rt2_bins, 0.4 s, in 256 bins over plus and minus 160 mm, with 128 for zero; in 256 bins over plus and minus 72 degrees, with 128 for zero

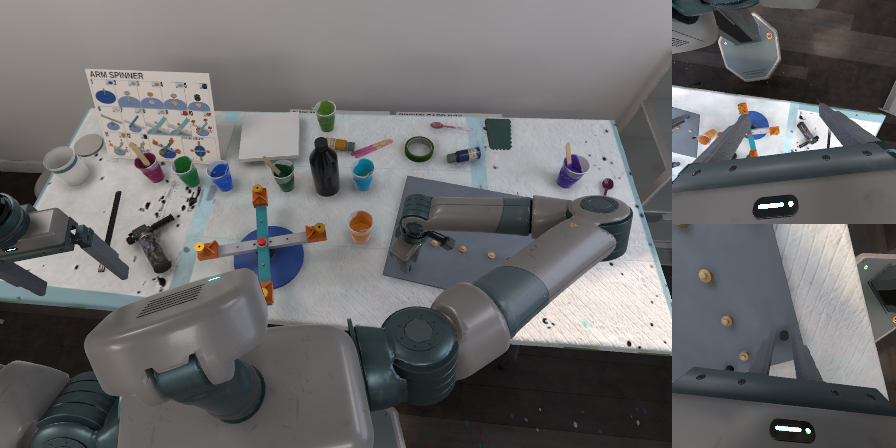R 408 -354 45, 0 0 -100, -62 78 0, 31. L 303 275 485, 0 0 -100, 0 100 0, 128. Base. Camera -55 -139 1098, 51 -3 -86, -18 -98 -7

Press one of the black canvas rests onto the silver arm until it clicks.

0 127 129 128 128 128 128 193 128 128 128 128 128 128 0 128 128 128
